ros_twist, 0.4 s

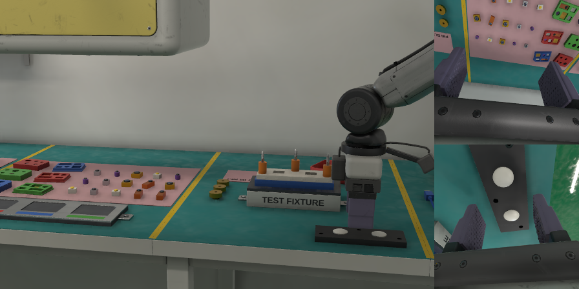R 287 -358 45, 0 0 -100, -100 0 0, 63. L 447 107 295, 0 0 -100, 0 100 0, 94. Base. Camera -658 -294 369, 96 18 -22, 18 -98 0

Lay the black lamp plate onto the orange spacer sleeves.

right_twist: {linear: {x: -0.005, y: -0.002, z: -0.009}, angular: {x: 0.00, y: 0.00, z: 0.00}}
right_gripper: {position: 0.063}
left_twist: {linear: {x: 0.000, y: 0.000, z: 0.000}, angular: {x: 0.00, y: 0.00, z: 0.00}}
left_gripper: {position: 0.094}
cmd_vel: {linear: {x: 0.000, y: 0.000}, angular: {z: 0.000}}
